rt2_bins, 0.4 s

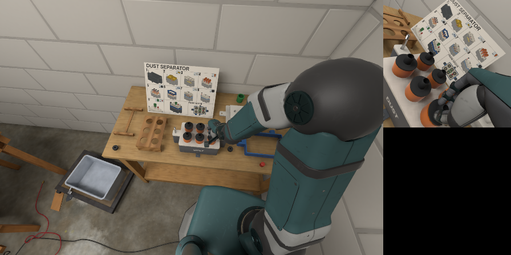R 391 237 144, 0 0 -100, 84 55 0, 9, tips 16 30 124, 22 54 125, 4 54 125. Base. Head 21 58. Camera 4 197 826, 49 19 -85, 35 -94 0

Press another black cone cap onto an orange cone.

0 128 128 122 128 128 128 255 128 128 128 128 128 128 128 128 128 128 128 128 128 128
